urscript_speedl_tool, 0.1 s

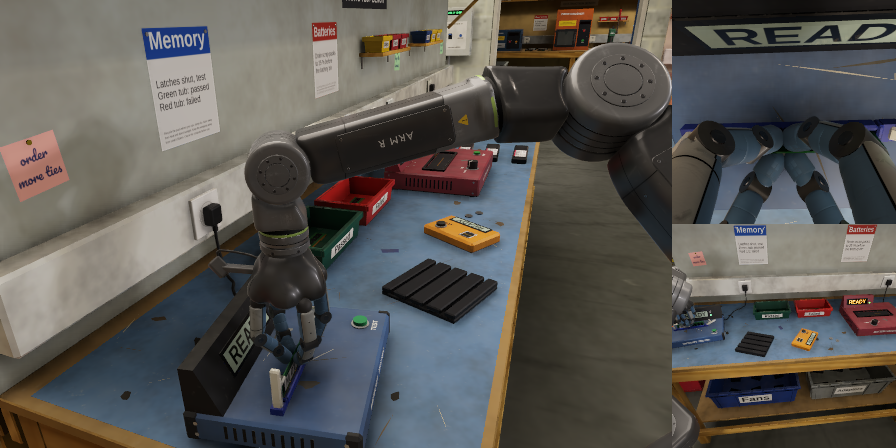R -69 400 540, 1 100 -1, 86 0 51, 8, tips 0 -11 145, 11 -1 145, -2 12 145, -12 2 145. Camera 478, -1 38 93, 100 3 0

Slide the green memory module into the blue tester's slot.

speedl(in_tool([0.029, 0.025, -0.077, 0.00, -0.03, 1.35]), a=5)
rq_move(238)
set_thumb([0.000, 0.000, 0.000])
set_index([0.011, 0.000, 0.002])
set_middle([-0.001, 0.018, 0.004])
set_ring([0.000, 0.000, 0.000])
